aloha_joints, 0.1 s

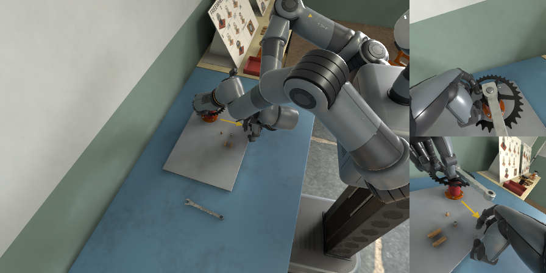R joints 104 44 -104 123 -107 89 0, 412 -74 858, 30 19 -94, 30 -95 -9, 11, tips 17 27 108, 26 65 109, 6 44 75, -13 40 66. L joints 136 23 -139 107 59 -16 149, 578 -111 931, -4 -36 -93, -100 -6 7, 4, tips 17 -32 108, 25 -60 109, 6 -44 75, -13 -40 66. Torso joints 579. Camera 403 590 1682, 16 -59 -79, -97 -23 -3
[2.378, 0.397, -2.420, 1.860, 1.034, -0.278, 2.599, 0.04, 0.017, -0.032, 0.108, 0.025, -0.060, 0.109, 0.006, -0.044, 0.075, -0.013, -0.040, 0.066, 1.817, 0.765, -1.814, 2.141, -1.876, 1.557, 0.007, 0.11, 0.017, 0.027, 0.108, 0.026, 0.065, 0.109, 0.006, 0.044, 0.075, -0.013, 0.040, 0.066, 0.579]

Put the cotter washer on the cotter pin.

[2.380, 0.391, -2.418, 1.858, 1.039, -0.276, 2.597, 0.04, 0.017, -0.032, 0.108, 0.025, -0.061, 0.109, 0.006, -0.044, 0.074, -0.013, -0.040, 0.066, 1.804, 0.757, -1.824, 2.133, -1.892, 1.550, 0.013, 0.11, 0.017, 0.027, 0.108, 0.025, 0.065, 0.109, 0.006, 0.044, 0.074, -0.013, 0.040, 0.066, 0.579]
